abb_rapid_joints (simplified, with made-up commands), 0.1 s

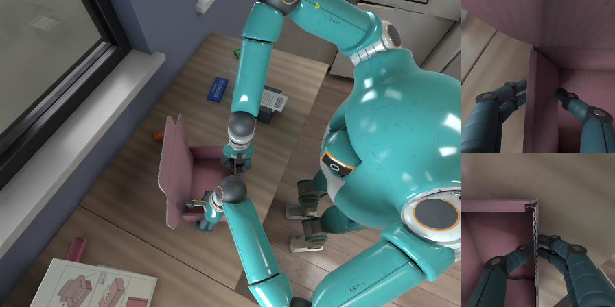R joints 135 29 -132 108 -62 30 76, 419 -23 44, 10 9 -99, -99 -2 -11, 0, tips 0 -8 144, 12 6 145, -12 5 145. L joints 70 48 -59 108 -130 87 -21, 526 135 33, 43 2 -90, -2 -100 -3, 41, tips 0 37 145, 12 -22 146, -12 -21 146. Torso joints 473. Base. Camera 406 337 824, 3 -47 -88, -100 1 -4
T_ROB_R: MoveAbsJ [135.1,29.1,-132.1,108.0,-61.9,29.6,76.3], v10, fine, tool0;
T_ROB_R: g_MoveTo 0.0;
T_ROB_R: Set_thumb [0.0,-8.3,143.6];
T_ROB_R: Set_index [11.5,5.6,145.0];
T_ROB_R: Set_middle [-11.5,4.7,145.0];
T_ROB_L: MoveAbsJ [70.1,48.2,-59.1,108.2,-129.9,86.9,-21.1], v10, fine, tool0;
T_ROB_L: g_MoveTo 41.3;
T_ROB_L: Set_thumb [0.0,37.0,145.4];
T_ROB_L: Set_index [11.5,-22.0,146.2];
T_ROB_L: Set_middle [-11.5,-20.6,146.3];
Set_torso [473.0];
Set_base [0.0,0.0,0.0];

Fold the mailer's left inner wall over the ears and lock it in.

T_ROB_R: MoveAbsJ [134.4,28.5,-132.3,107.8,-62.1,29.3,76.3], v60, fine, tool0;
T_ROB_R: Set_thumb [0.0,19.1,126.3];
T_ROB_R: Set_index [11.5,-16.1,132.4];
T_ROB_R: Set_middle [-11.5,-16.2,133.6];
T_ROB_L: MoveAbsJ [70.6,47.6,-59.5,106.9,-129.6,87.6,-21.4], v60, fine, tool0;
T_ROB_L: g_MoveTo 36.9;
T_ROB_L: Set_thumb [0.0,35.8,145.6];
T_ROB_L: Set_index [11.5,-18.0,146.2];
T_ROB_L: Set_middle [-11.5,-16.6,146.3];
Set_base [0.0,0.2,0.0];
